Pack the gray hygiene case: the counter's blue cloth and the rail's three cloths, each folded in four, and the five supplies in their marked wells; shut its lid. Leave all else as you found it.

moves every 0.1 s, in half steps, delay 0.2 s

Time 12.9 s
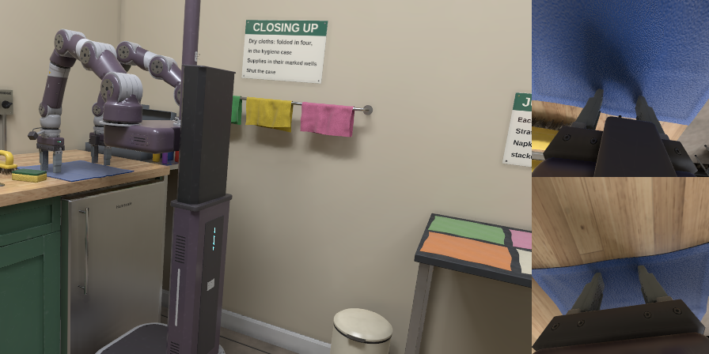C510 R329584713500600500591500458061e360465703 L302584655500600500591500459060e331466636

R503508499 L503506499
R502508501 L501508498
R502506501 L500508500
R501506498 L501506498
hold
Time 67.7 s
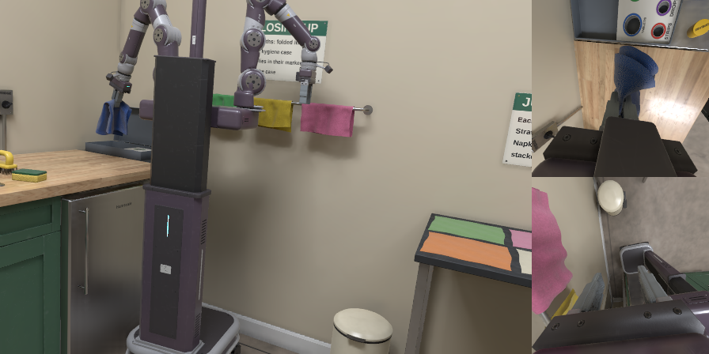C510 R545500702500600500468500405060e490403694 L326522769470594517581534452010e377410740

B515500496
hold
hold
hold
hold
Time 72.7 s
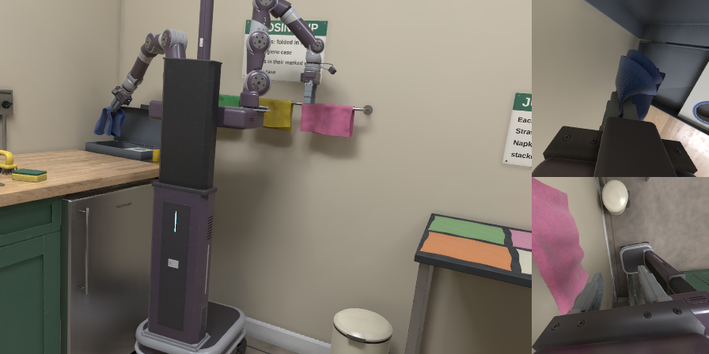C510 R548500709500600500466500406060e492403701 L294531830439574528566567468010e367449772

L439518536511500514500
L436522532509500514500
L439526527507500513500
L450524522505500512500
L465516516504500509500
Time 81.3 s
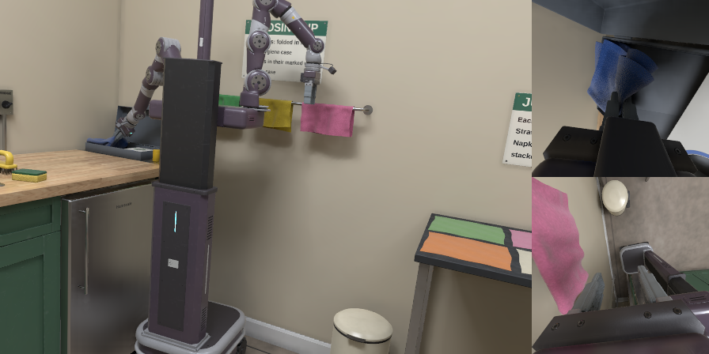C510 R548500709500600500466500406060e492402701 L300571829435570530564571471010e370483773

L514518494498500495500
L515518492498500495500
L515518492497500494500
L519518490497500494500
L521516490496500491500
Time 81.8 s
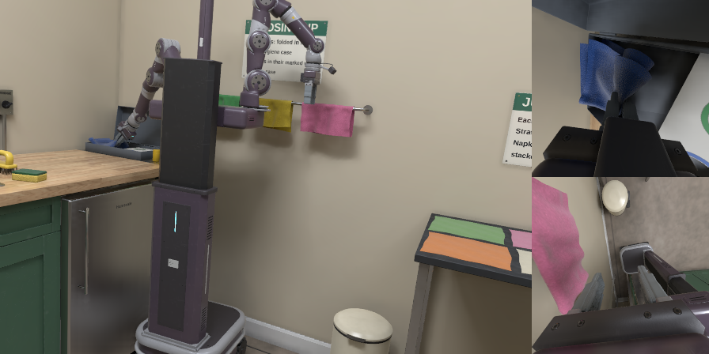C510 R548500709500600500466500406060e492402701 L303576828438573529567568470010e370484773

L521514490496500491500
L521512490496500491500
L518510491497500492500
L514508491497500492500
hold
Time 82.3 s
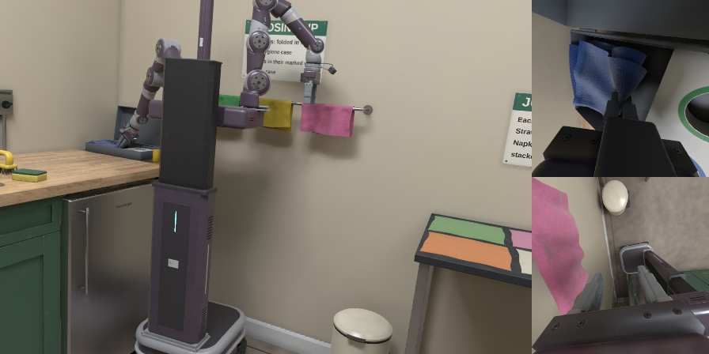C510 R548500709500600500466500406060e492402701 L308580826443578526571563468010e370483774

hold
hold
L504498497497498496500
L506498497496498491500
L509500496493500487500
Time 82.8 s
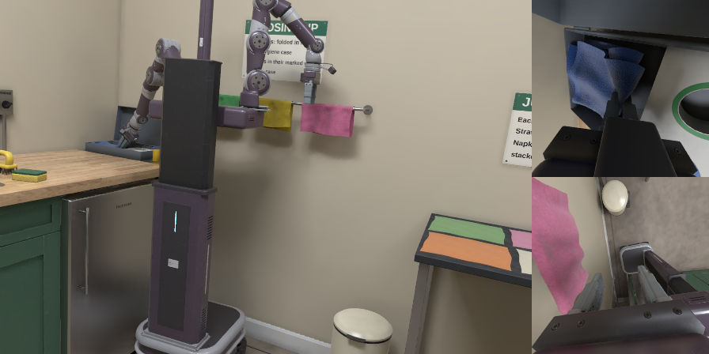C510 R548500709500600500466500406060e492402701 L309581825445580525572561467010e369482775

L512498495492500485500
L510498494494500486500
L507496495495500488500
L506498497497500492500
hold
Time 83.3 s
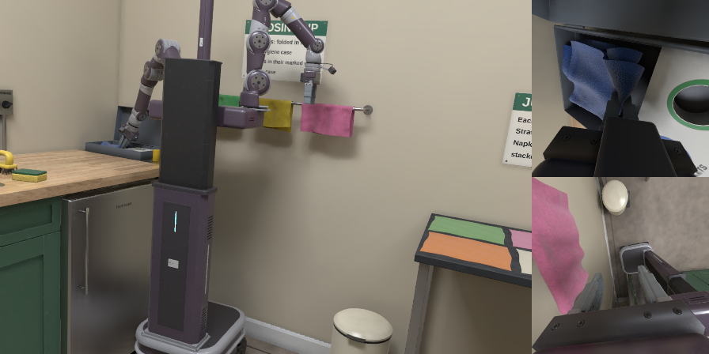C510 R548500709500600500466500406060e492402701 L311581825454586521578551464010e364476780

hold
hold
L501496498500500500510
L501494498500500500516
L501494498
L498494499
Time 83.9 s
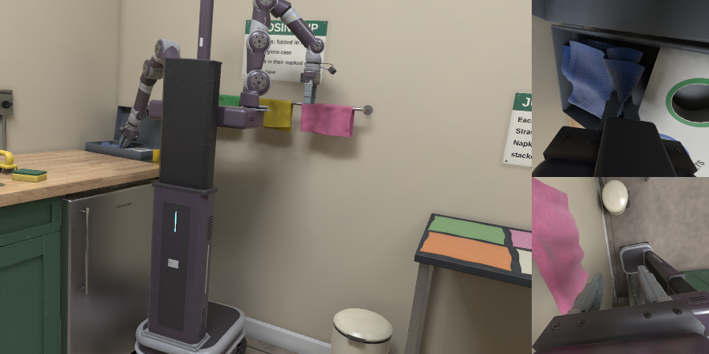C510 R548500709500600500466500406060e492402701 L311580824455587521579550464026e364475780

L498494499
hold
hold
hold
L509492496
L518486491
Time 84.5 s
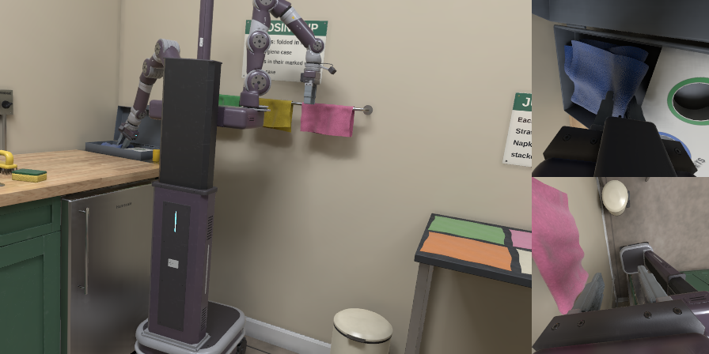C510 R548500709500600500466500406060e492402701 L311580825455587521579550464026e363474781

L526476489
L530468486500500500503
L524462488
L515462492499500497505
L507460495498500495500
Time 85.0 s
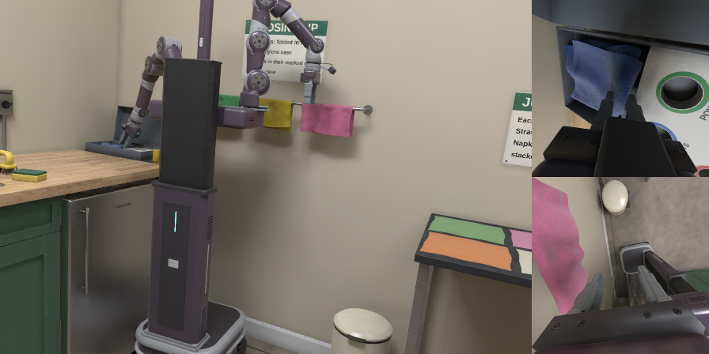C510 R548500709500600500466500406060e492402701 L315576823455587521579550464029e367470778

L504458497497500494504
L501456498495500493500
L501454498496500491505
L501454498496500491500
L500456500497500494505
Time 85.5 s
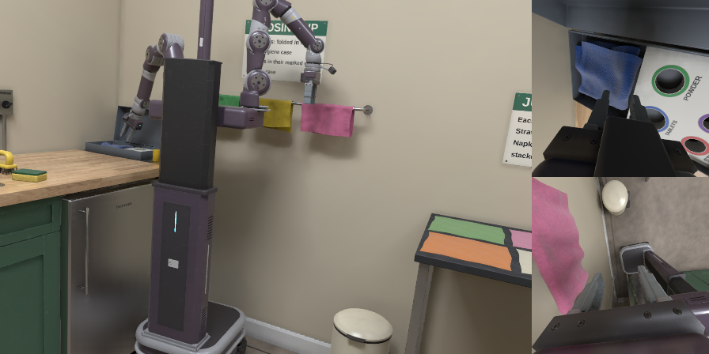C510 R548500709500600500466500406060e492402701 L317564821459589519581545463043e365454780

L497458501497500494500
L494456503498500495505
L491458504498500495500
L487458504497500496504
L483458507496500495500
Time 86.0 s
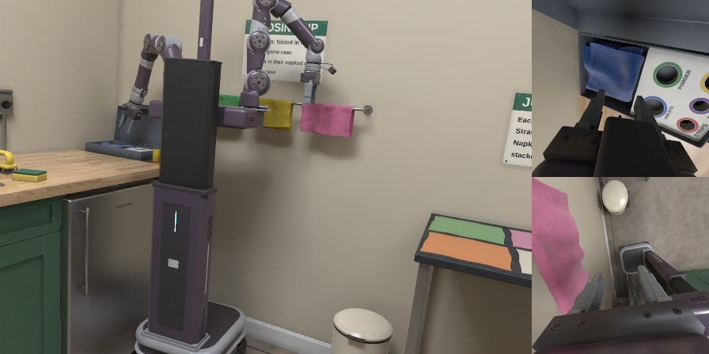C510 R548500709500600500466500406060e492402701 L316553822465592517584539462053e362442781

L483460507497500494503
L486468506
L488476505499500497500
L494484503
hold
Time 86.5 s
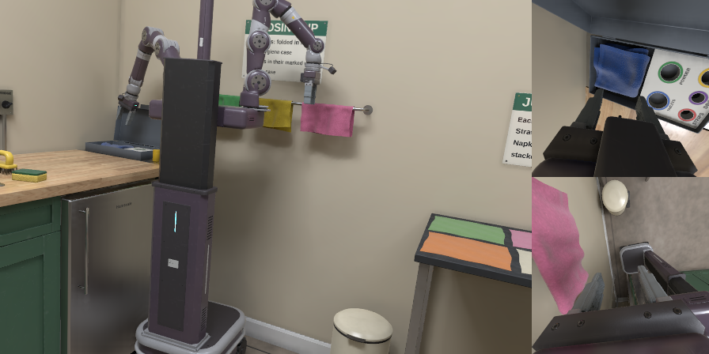C510 R548500709500600500466500406060e492402701 L313544824469594514585535461060e361438781

hold
hold
R501496498 L501494498
R501484498e498486499 L501482498e500484500
R503466499e500468500 L501466498e499466502
R503452499e500456500 L501450498e500454500
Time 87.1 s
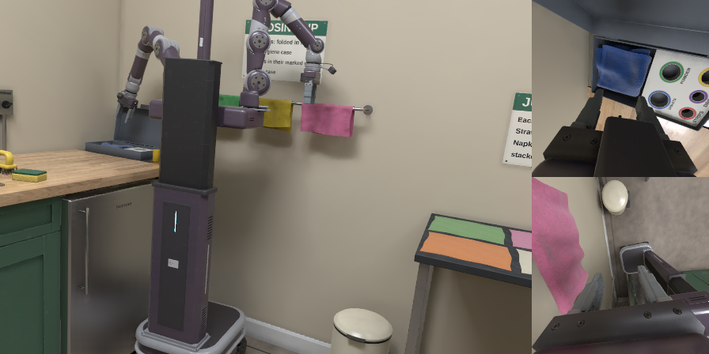C510 R548499709500600500466500406060e492402701 L312542824469594514585534461060e361436781

R501446498e494454499 L501444498e502450496
R502450496e496456500 L501446498e501452498
R502454496e500456500 L504452497e500454500
R501458498e502456501 L503456499e500456500
R503462499e504456500 L502460501e499460502
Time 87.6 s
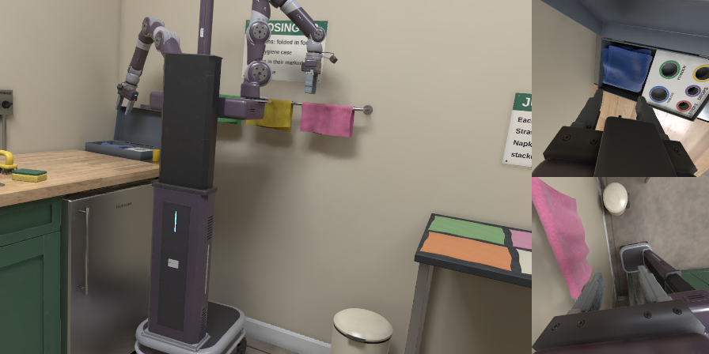C510 R548488709500600500466500406060e491392701 L312530824469594514585534461060e361426780

R503474499e509460500 L501472498e495468504
R501488498 L501486498
hold
hold
hold
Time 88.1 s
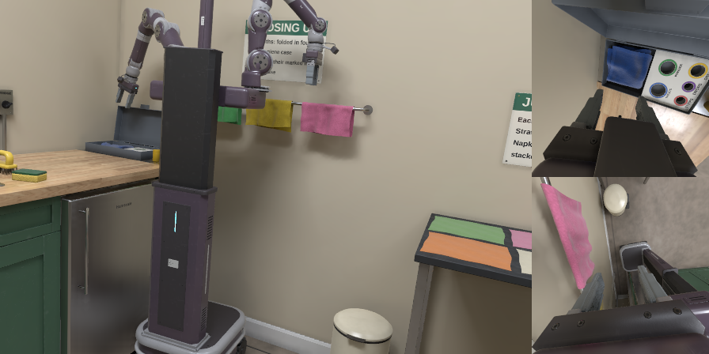C510 R548480709500600500466500406060e492383701 L312523824469594514586534461060e360417781

hold
R501502516 L518486491498506499500
R499504538500502500497 L536474483496512495500
R495506561 L559460472493520492500
R492508577502502501500 L574452466489526490497
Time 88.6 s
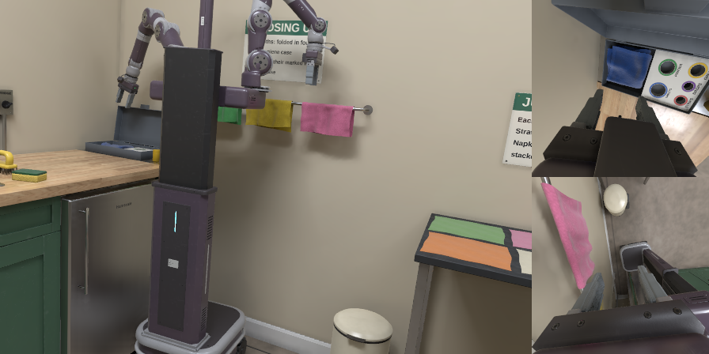C510 R548480711500600500466500406060e493383701 L314521823470594514585533458060e362414779

R486510583502502501500 L582448464488528489500
R482510583502502501500 L582450464486528488500
R476508577502502501500 L582452464488528489500
R469506572502504501497 L580456463488530489500
R464506565 L580458463487530486500
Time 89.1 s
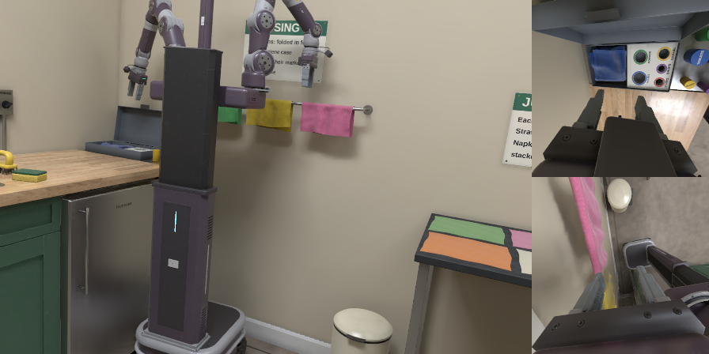C510 R544482732500600499464499407057e497383704 L333509815481597511575522437057e373400771

R459504557 L579460465487528486497
R454502548502502501500 L579462465489530490500
R449502541 L578466466490532493500
R443502536504502502500 L579466469492534494500
R439502536504502502500 L581468474495534493500
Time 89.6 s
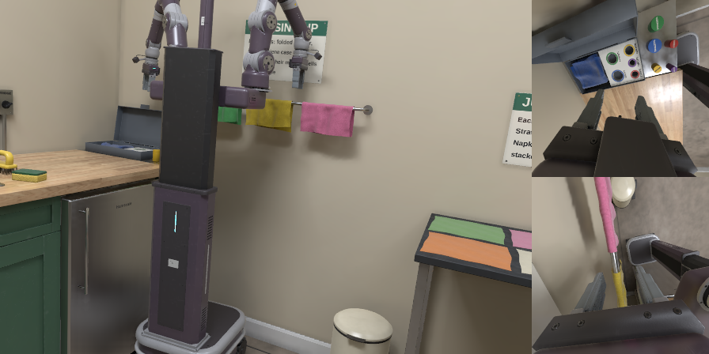C510 R534484747501600499462499408054e497383707 L353499806491599505557509418057e385391762

R436502537502502501500 L581468479497534494500
R433502537 L582470482496536495500
R431500536501502503500 L584472485496536495500
R431500538 L585474488497536494500
R429500537502502501500 L586476491497534494500
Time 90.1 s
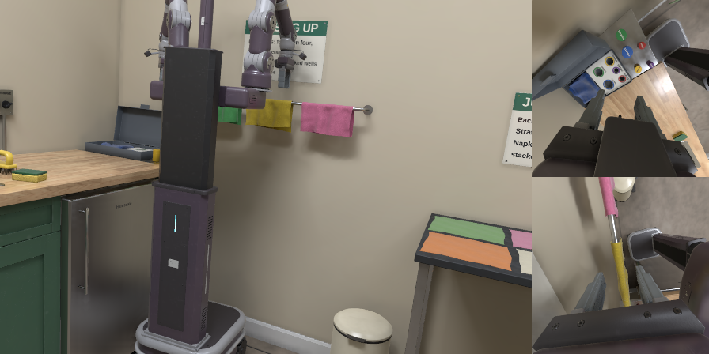C510 R518484757501600499461500408054e495383708 L374491801495600503529504404054e396386752

R424502537502502501500 L583478491496534495500
R422502536 L583482491496536495500
R421500535501502503500 L582486493497536494500
R419500534 L585490492498534495500
R416502535 L587492493499534497500
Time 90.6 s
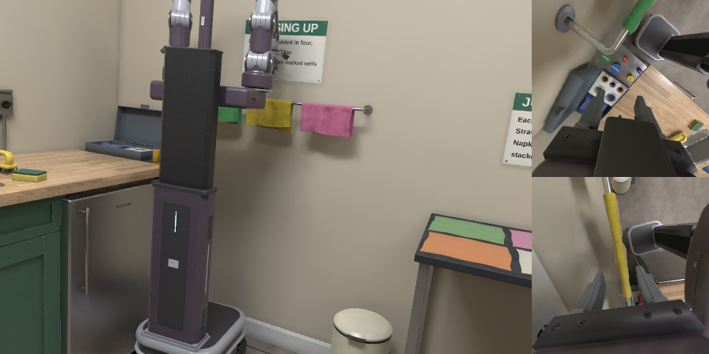C510 R499485767501600500459500409054e493384714 L395486799498600501498500400054e402384746

R413502538 L588494496499536497500
R411502537 L586496500499536497500
R414506536 L577500504499532497500
R419512534 L564504506501526498500
R434518527 L546518506501516498500
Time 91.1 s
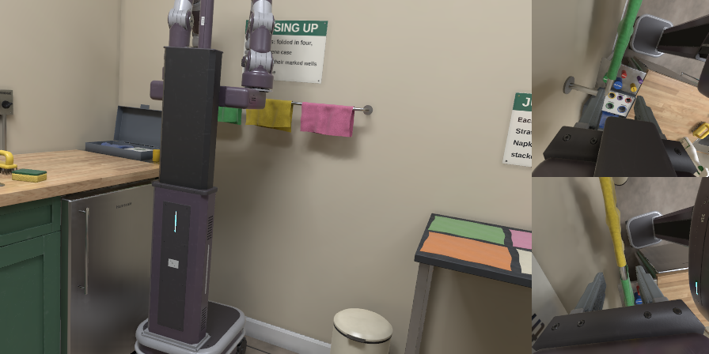C510 R477486777501600500458500409054e486387724 L417485799499600500468500405054e406385746

R454522519 L530528507
R477516509 L516522504
R493506501
hold
L501498494
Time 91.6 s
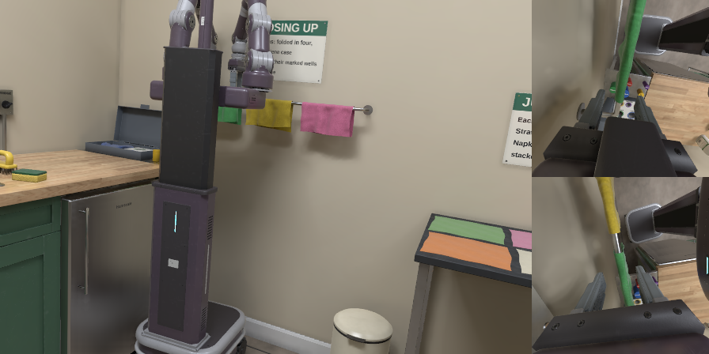C510 R465490783501600500458500409054e482390731 L426490801500600500459500409054e410386751

hold
hold
hold
R504500497
hold
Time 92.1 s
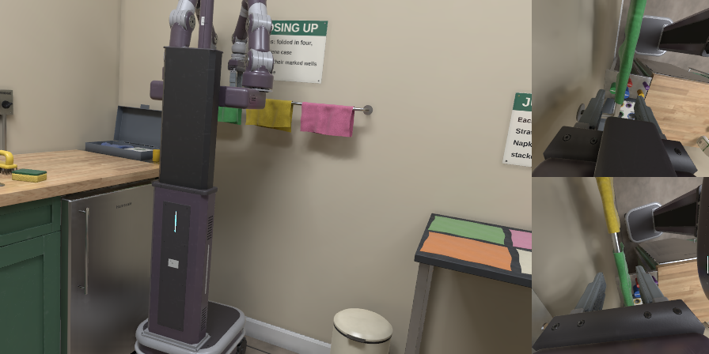C510 R464490783500600500458500409054e482390731 L426490800500600500459500409054e409386751

L500498496
hold
hold
R501504498 L500504496
R501512498500500500496 L503512495500500500496
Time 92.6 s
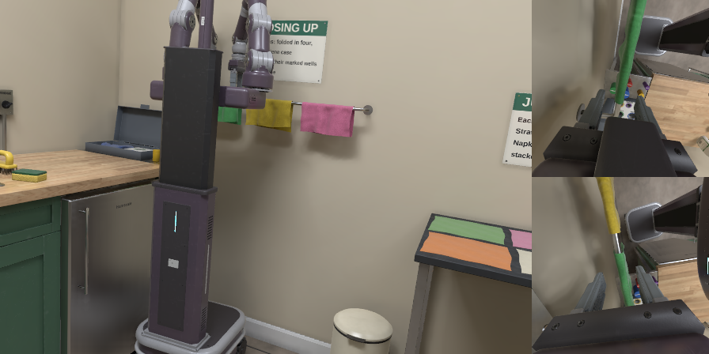C510 R465490783500600500459500409054e482390731 L426490800500600500459500409054e409386751

R500520496 L503520495
R500526496 L501526494
R500528496 L501528494
R500528496500500500496 L501528494500500500496
R499528497 L500528496
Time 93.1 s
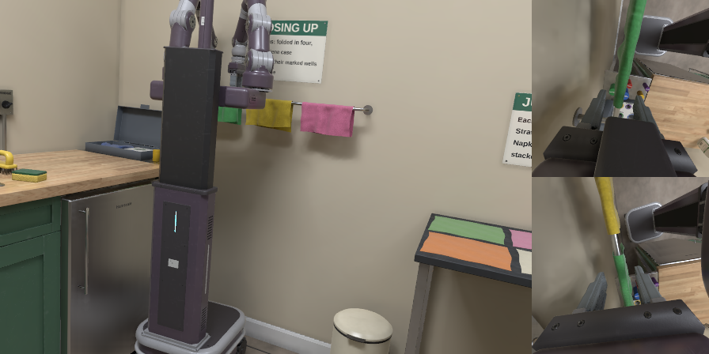C510 R465495783500600500459500409050e481391734 L426495799500600500459500409050e411387755

R501528498 L500528496
R501524498 L502524496
R501516498 L502516496
R500508496
hold
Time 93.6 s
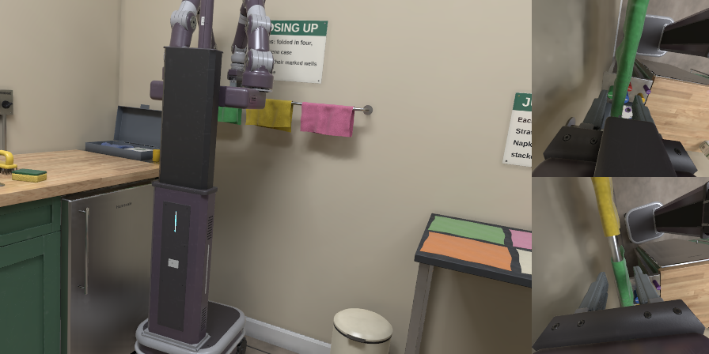C510 R465502783500600500459500409046e479394738 L426502799500600500459500409046e413390760

R500498496
hold
R501498498500500500497 L501500498500500500497
L501500498500500500496
R501498498500500500497 L499498497500500500497
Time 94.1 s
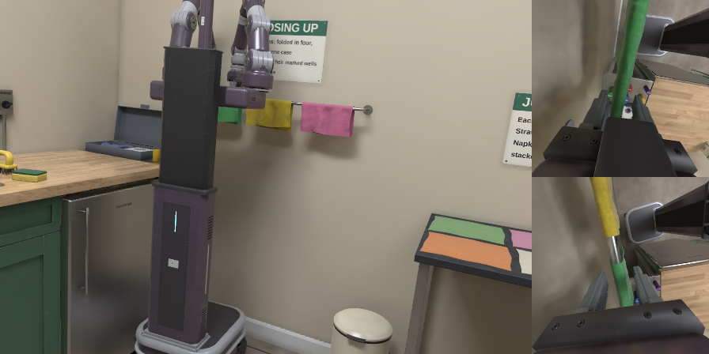C510 R465503782500600500459500409046e479394738 L426503799500600500459500409046e413390760

hold
R500498496502500501497 L500498496500500500497
hold
R502498496500500500497 L502498496500500500497
L501498498
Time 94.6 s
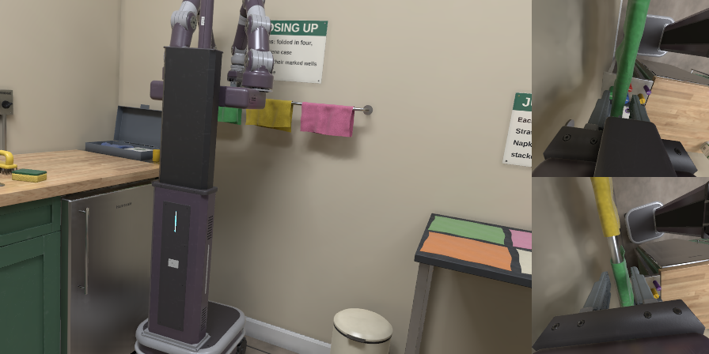C510 R465503782500600500459500409037e479394738 L426503799500600500459500409037e413390760

R501500498500500500497 L501498498500500500497
hold
R499498497500500500497 L501498498500500500497
hold
R500498496500500500497 L500498496500500500497
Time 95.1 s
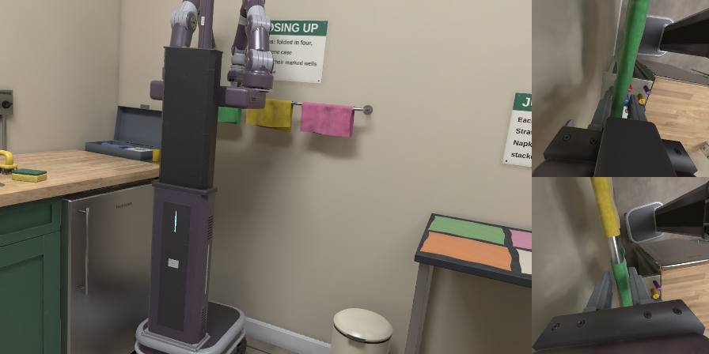C510 R465503782500600500459500409028e479394738 L426503799500600500459500409028e413390760

hold
R501498498500500500497 L500498496502500501497
R501498498 L501500498
R501500498500500500497 L501500498500500500497
hold
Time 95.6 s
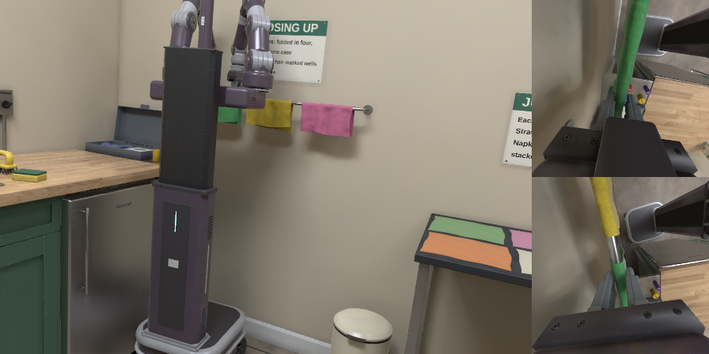C510 R465503783500600500459500409022e479394738 L426503799500600500459500409022e413390760

R500498496500500500497 L500498496500500500497
R500498496
R501498498502500501497 L498498495500500500497
hold
hold
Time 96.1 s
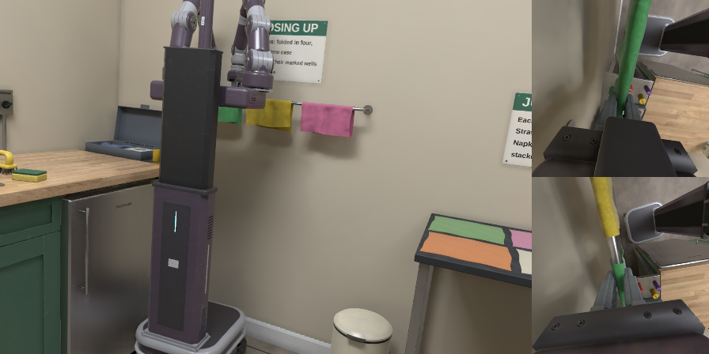C510 R465503782500600499458499409017e479394738 L426503800500600500459500409016e413390760

hold
R501498498501500498496
R501498498501500498508
hold
hold
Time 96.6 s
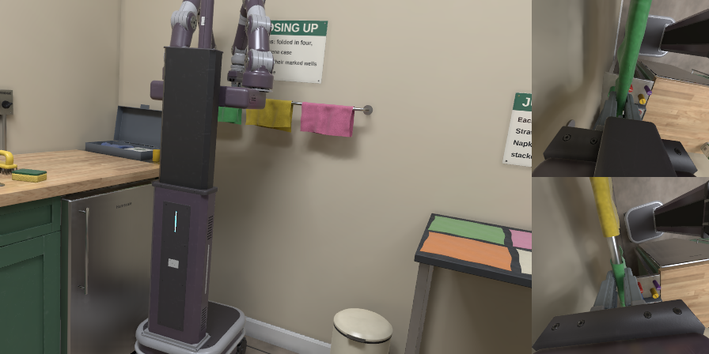C510 R465503782500600500459500409017e479394738 L426503800500600500459500409016e413390760

hold
hold
R501494498 L498494495
R501490498 L498490495
R501488498 L498486495
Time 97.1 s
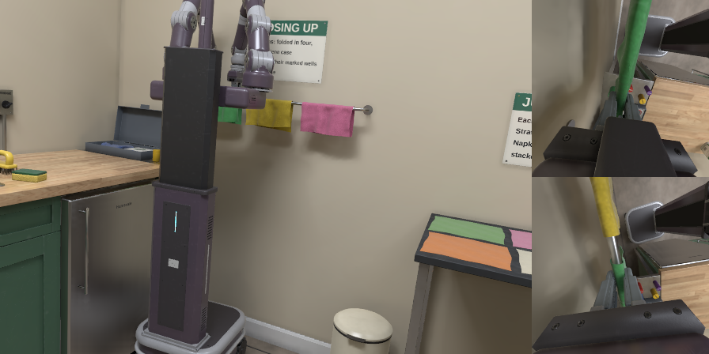C510 R465503782500600500458500409017e479394738 L426503800500600500459500409016e412390760

R501486498 L501486494
R501486498 L501486494
R501486498 L501486494
R501486498 L500484496500500500496
R501486498 L500486496500500500508
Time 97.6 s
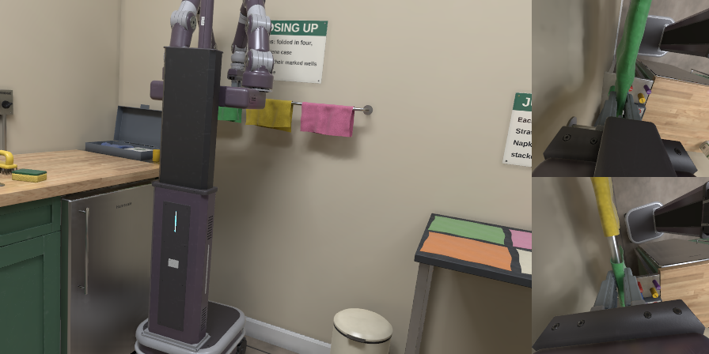C510 R465500782500600500458500409016e480393736 L426500800500600500459500409016e412389758

R499486497500500500508 L500486496
R500488496 L500488496500500500508
R500488496500500500497 L499488497
R501488498 L501488498500500500497
R501488498500500500497 L501488498
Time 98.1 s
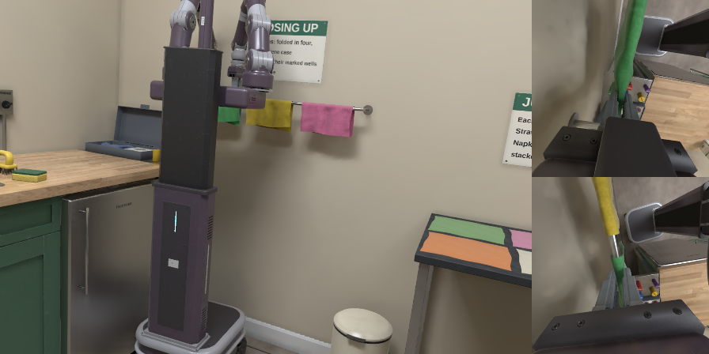C510 R465497782500600500458500409010e480392734 L426497799500600500459500409013e411388755

L501492498500500500497
R502496496500500500497
L501498498500500500497
hold
hold
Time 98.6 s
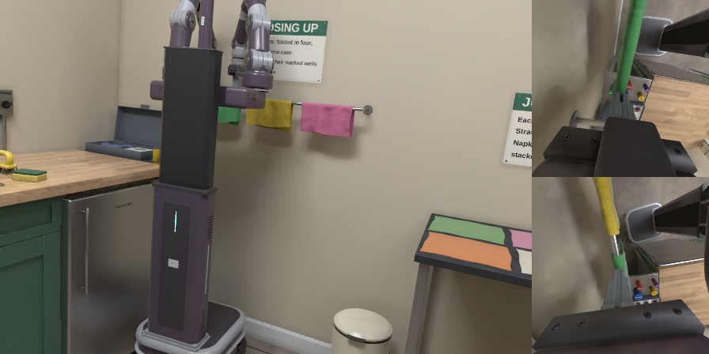C510 R465496782500600500458500409000e481391733 L426496799500600500459500409000e411387755

hold
hold
hold
hold
hold
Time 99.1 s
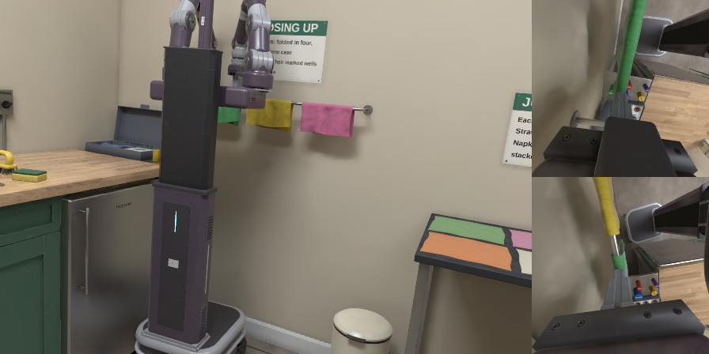C510 R465496782500600500458500409000e481391733 L426496800500600500459500409000e411387755

hold
hold
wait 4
R498498499500500500521 L500498496500500500521
R496496498500500500540 L500496496500500500540
R495494497502500501533 L501496498500500500540
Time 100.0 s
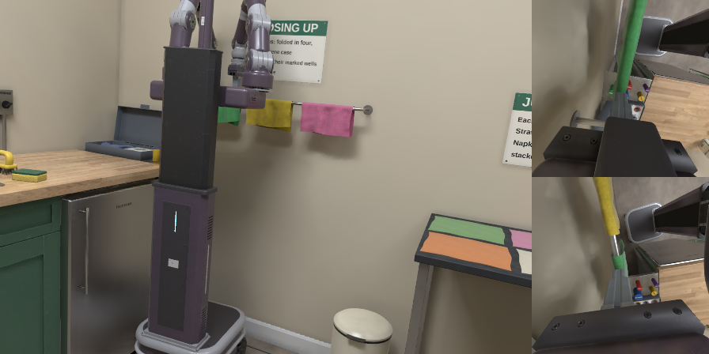C510 R465496782500600500458500409000e481391734 L426496799500600500459500409000e411387754

L501496498
R499496497
hold
hold
hold
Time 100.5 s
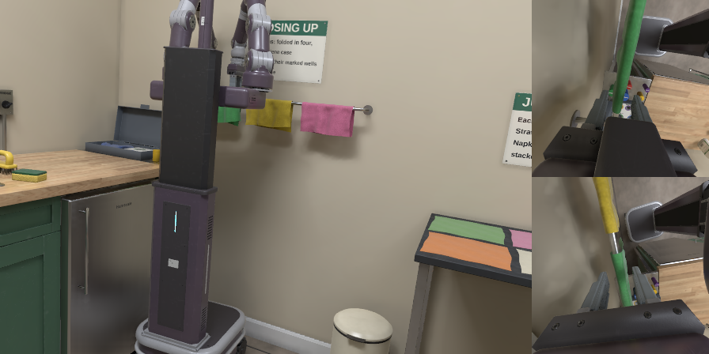C510 R464495782500600500458500409042e481391733 L426495799500600500459500409042e411387754

R499504497 L501504498
R499512497 L499510497
R502520496 L499518497
R502524496 L499522497
R501526498 L502526496
R499526497 L502526496
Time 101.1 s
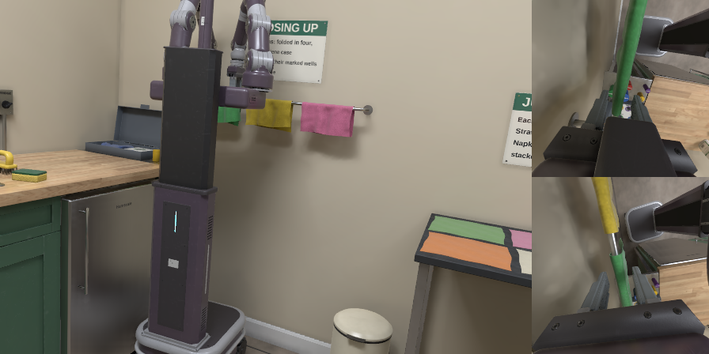C510 R464499782500600500458500409042e480392735 L426499799500600500459500409042e411388757

R499520497 L502520496
R501514498 L499514497
hold
hold
R500498496 L502498496
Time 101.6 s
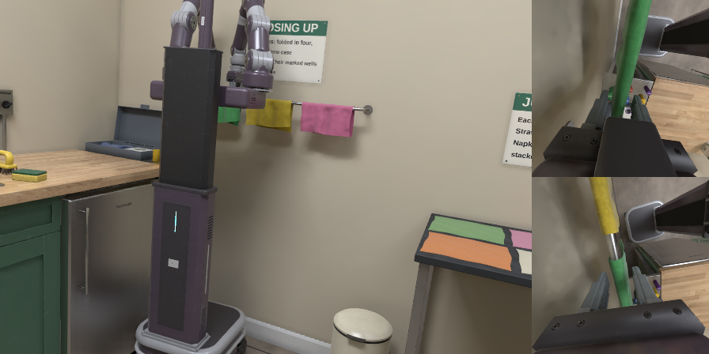C510 R464504783500600500458500409042e479394738 L426504800500600500459500409042e413390761

hold
hold
hold
R501500498500500500496 L499498497500500500496
hold
R500498496500500500496
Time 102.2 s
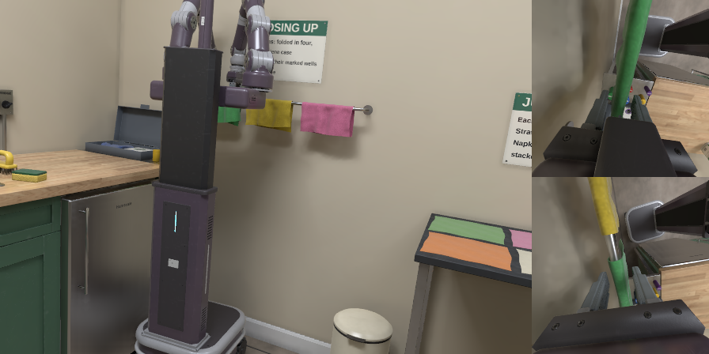C510 R464504782500600500458500409038e479394738 L426504799500600500459500409042e413390761

L502498496500500500496
R502498496500500500496
L502498496502500501496
R501498498500500500496
L499498497500500500496
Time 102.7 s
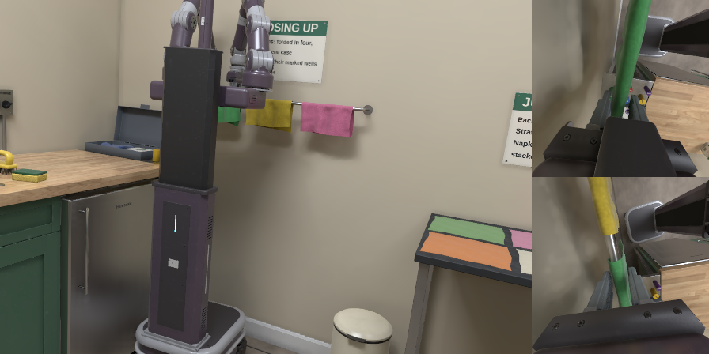C510 R464504782500600500458500409030e479394738 L426504799500600500459500409030e413390761

R499498497500500500496
L501498498500500500496
R499500497500500500496
L502500496500500500496
R502498496500500500496
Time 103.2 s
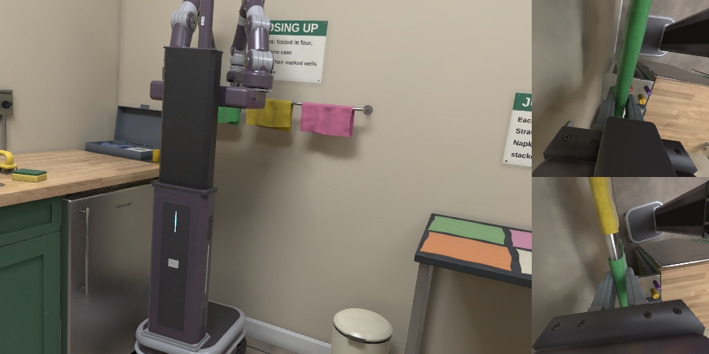C510 R464504783500600500458500409018e479394738 L426504800500600500459500409022e413390761

L499498497500500500496
R500500496
L500498496500500500496
R500500496500500500496
hold
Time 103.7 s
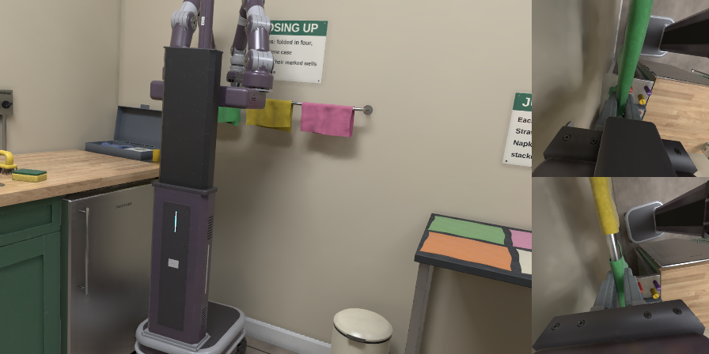C510 R464504783500600500459500409017e479394738 L426504800500600500459500409016e413390761

hold
hold
R500496496 L500494496
R500492496 L500490496
R500488496500500500505 L500486496
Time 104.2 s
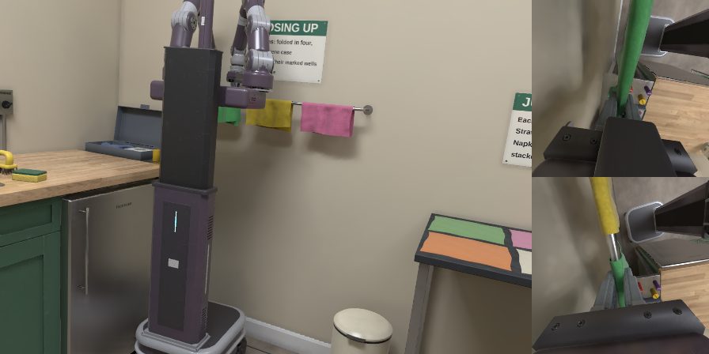C510 R464504783500600500459500409017e479394738 L426504800500600500459500409016e413390761

R500486496 L500484496
R500486496 L500484496
R500486496 L500486496
R500486496 L500486496
R500486496 L500488496
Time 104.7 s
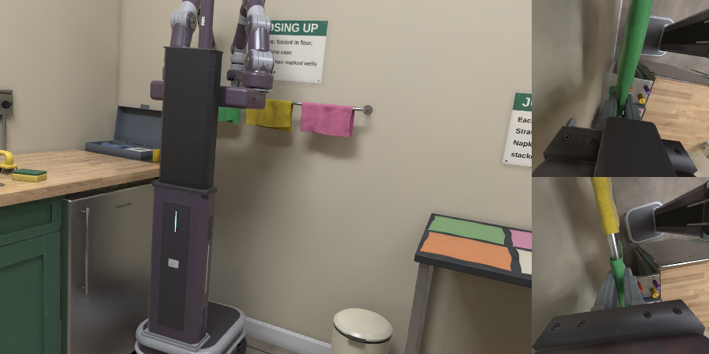C510 R464502783500600500459500409016e479393737 L426501800500600500459500409016e412389759

R500488496 L500490496
hold
L500492496
hold
R500502496500500500505
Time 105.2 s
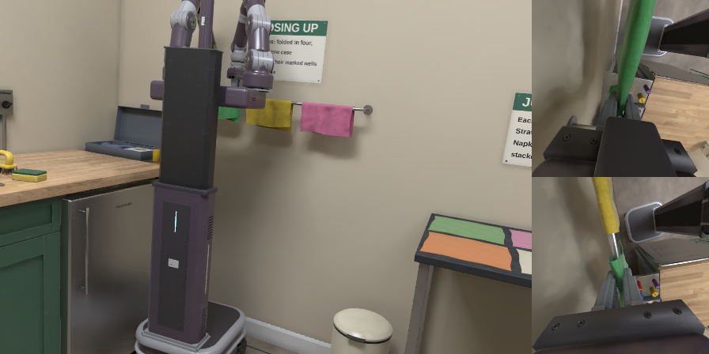C510 R464499783500600500459500409014e480392736 L426500800500600500459500409016e412389758

hold
R500506496500500500505
hold
R501508494500500500505
hold
